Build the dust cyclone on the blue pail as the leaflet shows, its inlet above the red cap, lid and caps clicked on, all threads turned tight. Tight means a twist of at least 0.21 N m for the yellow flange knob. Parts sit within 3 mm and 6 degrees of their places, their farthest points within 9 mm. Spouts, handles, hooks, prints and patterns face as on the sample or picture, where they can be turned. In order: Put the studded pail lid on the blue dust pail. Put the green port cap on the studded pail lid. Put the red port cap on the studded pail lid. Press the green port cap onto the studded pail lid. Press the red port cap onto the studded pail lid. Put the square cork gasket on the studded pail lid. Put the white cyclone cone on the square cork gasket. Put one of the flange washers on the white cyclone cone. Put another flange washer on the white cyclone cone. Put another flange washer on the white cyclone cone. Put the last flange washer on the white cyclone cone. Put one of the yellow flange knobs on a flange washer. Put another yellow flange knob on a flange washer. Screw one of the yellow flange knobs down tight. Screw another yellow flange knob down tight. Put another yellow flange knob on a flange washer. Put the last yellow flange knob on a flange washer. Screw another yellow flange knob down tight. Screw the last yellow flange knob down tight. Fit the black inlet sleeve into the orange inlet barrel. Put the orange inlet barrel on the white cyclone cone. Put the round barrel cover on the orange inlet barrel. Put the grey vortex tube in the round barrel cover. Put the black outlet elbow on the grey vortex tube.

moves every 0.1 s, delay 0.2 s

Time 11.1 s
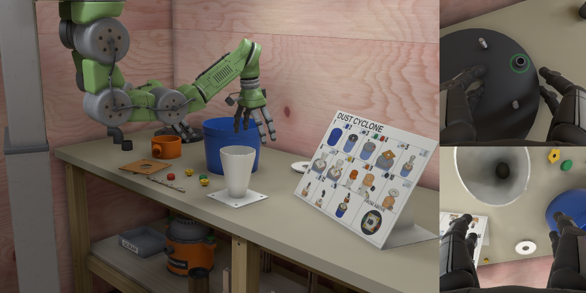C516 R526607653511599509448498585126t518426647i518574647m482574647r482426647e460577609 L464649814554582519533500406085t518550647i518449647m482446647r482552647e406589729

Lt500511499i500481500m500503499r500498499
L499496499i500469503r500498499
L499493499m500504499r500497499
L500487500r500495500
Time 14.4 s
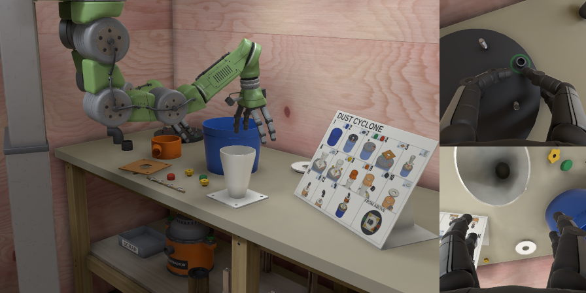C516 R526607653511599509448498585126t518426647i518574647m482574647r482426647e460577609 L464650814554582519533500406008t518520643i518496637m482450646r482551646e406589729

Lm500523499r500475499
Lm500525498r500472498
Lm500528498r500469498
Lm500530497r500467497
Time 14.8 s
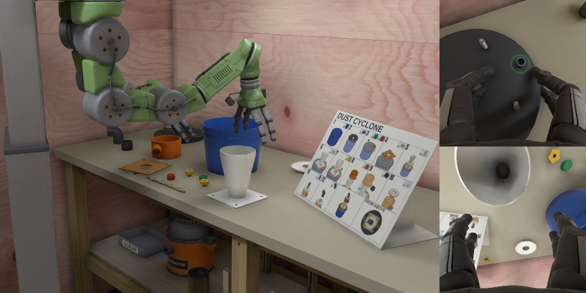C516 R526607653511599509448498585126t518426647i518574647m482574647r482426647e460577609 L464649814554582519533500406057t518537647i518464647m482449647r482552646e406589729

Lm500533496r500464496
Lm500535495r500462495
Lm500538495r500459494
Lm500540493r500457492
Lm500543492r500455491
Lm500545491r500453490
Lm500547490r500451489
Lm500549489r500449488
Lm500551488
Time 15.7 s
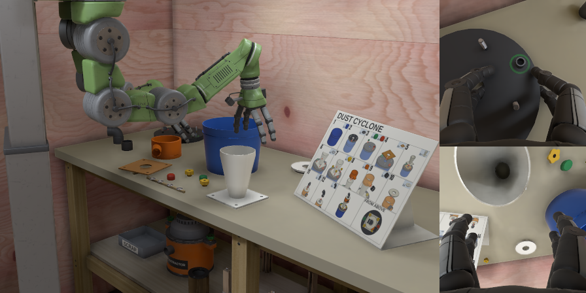C516 R526607653511599509448498585126t518426647i518574647m482574647r482426647e460577609 L464649814554582519533500406057t518537647i518463647m482449646r482551646e406589729

Lr500449488
hold
Lm500551488
hold
L500498499
L500495499
L500489499
L499483499
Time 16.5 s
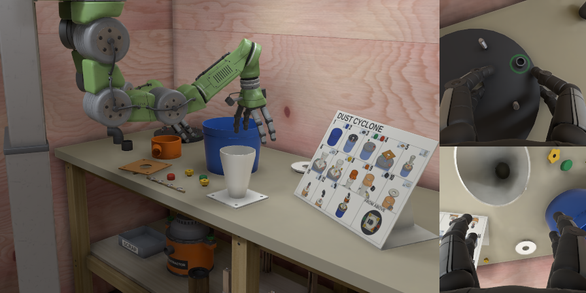C516 R526607653511599509448498585126t518426647i518574647m482574647r482426647e460577609 L464649814554582519533499406057t518537647i518463647m482450647r482551646e406589729

R499499498 L499481499
L499483499
L499488499
L499493499
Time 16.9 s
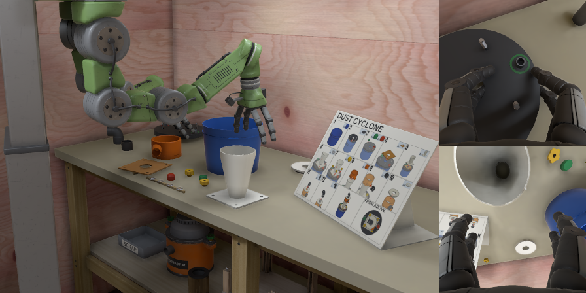C516 R526607653511599509448498585126t518426647i518574647m482574647r482426647e460577609 L464643814554582519533499406058t518537647i518463647m482450647r482551646e405588728

hold
hold
hold
hold
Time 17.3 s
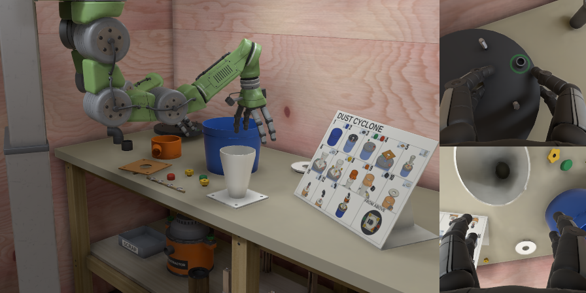C516 R526607653511599509448498585126t518426647i518574647m482574647r482426647e460577609 L464642814555582519533499406058t518537647i518463647m482450647r482551646e405588728

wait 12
L500491497502501501500
L501484494503503502500
L504473488506509504500
L507465480509515507500
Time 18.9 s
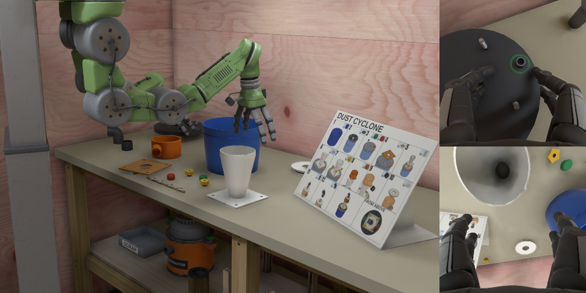C516 R526607653511599509448498585126t518426647i518574647m482574647r482426647e460577609 L464640813554582519531501405058t518537647i518463647m482450647r482551646e406588727

L511458473513521510500
L514456468515526512500
L516456466517531513500
L516458466518533514500
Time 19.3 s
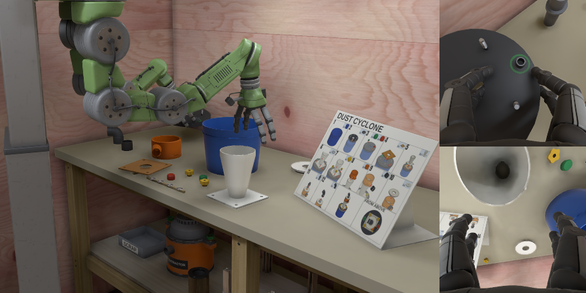C516 R526607653511599509448498585126t518426647i518574647m482574647r482426647e460577609 L468624803548586518501520402058t518537647i518463647m482450647r482551646e408586722

L517460466517534514500
L517463467517535514500
L516466467516535514500e516491494
L516468468515535515500e519492494
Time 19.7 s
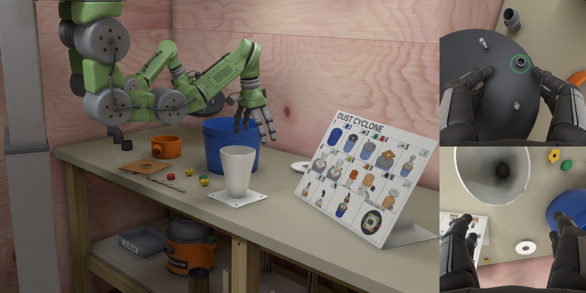C516 R526607653511599509448498585126t518426647i518574647m482574647r482426647e460577609 L475609790541590518456536418058t518537647i518463647m482450647r482551646e412584718

L517469469515535515500
L517472470514535514500
L517474470513536514500
L516476471513536515500
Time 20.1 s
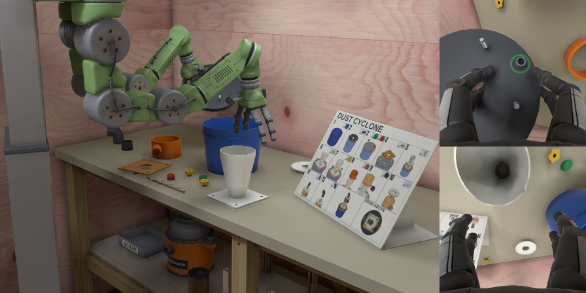C516 R526607653511599509448498585126t518426647i518574647m482574647r482426647e460577609 L482596776529593520412534468058t518537647i518463647m482450647r482551646e421579714

L516478472512535515500
L517479472511535515500
L517481472510535515500
L516483473509535515500
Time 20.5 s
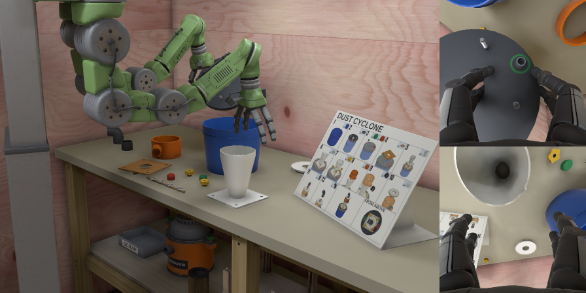C516 R526607653511599509448498585126t518426647i518574647m482574647r482426647e460577609 L490587764519595525404513524058t518537647i518463647m482450647r482551646e429573710

L516485474508535515500
L516487474508535516500
L516489475507535517500
L517490475506535517500
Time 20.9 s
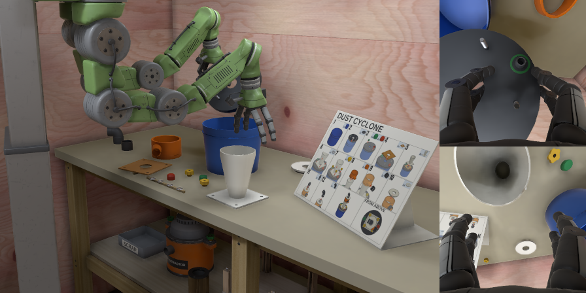C516 R526607653511599509448498585126t518426647i518574647m482574647r482426647e460577609 L496582755510595529425488565058t518537647i518463647m482450647r482551646e435568706

L517493475506535517500
L517495476505534518500
L517497477504534519500
L518499477503534519500
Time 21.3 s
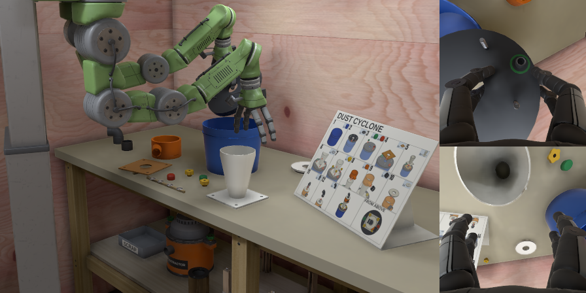C516 R526607653511599509448498585126t518426647i518574647m482574647r482426647e460577609 L504579744500593537482464591058t518537647i518463647m482450647r482551646e442560697

L518502477503534520500
L518504478503534521500
L518508478502533521500
L518512478501532522500
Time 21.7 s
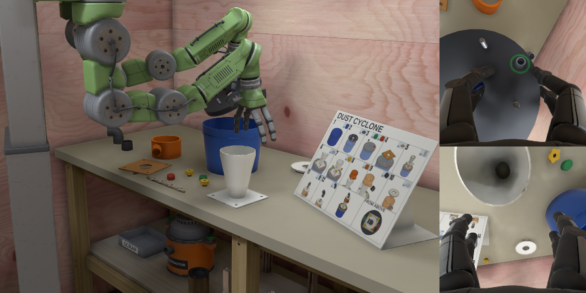C516 R526607653511599509448498585126t518426647i518574647m482574647r482426647e460577609 L513580734491589544541463583058t518537647i518463647m482450647r482551646e450558691

L519517479501532523500
L519522480501531523500
L516527483500527520500
L513528487500521516500
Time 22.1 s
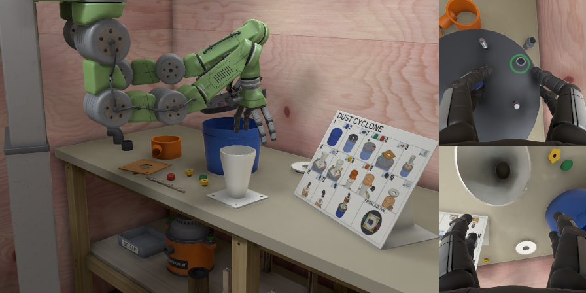C516 R526607653511599509448498585126t518426647i518574647m482574647r482426647e460577609 L521588726484584553584483552058t518537647i518463647m482450647r482551646e459562685

L507523492500513510500
L502516496500506504500
L499507498499502501500
hold
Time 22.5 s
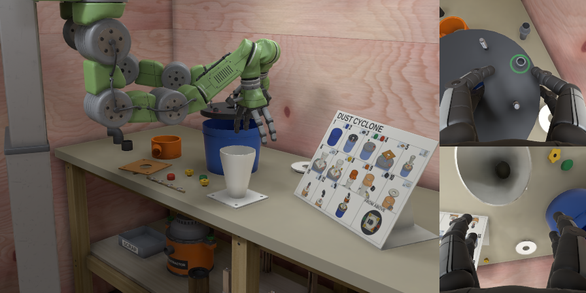C516 R526607653511599509448498585126t518426647i518574647m482574647r482426647e460577609 L526599722483580557594497533058t518537647i518463647m482450647r482551646e461568682

hold
hold
hold
hold
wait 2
